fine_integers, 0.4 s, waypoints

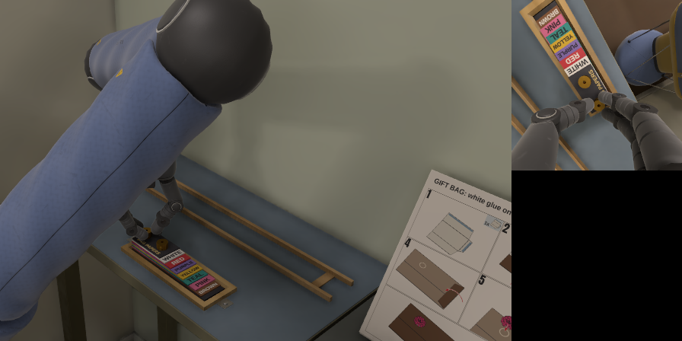R 484 1 55, 1 0 -100, -94 33 -1, 9, tips 0 -16 176, 15 12 178, -15 19 178. Base. Camera 90 -1007 775, 46 74 -48, 86 -51 4
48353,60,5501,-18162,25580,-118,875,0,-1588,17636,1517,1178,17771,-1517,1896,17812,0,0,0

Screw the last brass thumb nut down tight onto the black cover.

48059,-23,5427,-6945,30607,-92,0,0,-1161,17474,1517,929,17683,-1517,1517,17696,-2,-1,3
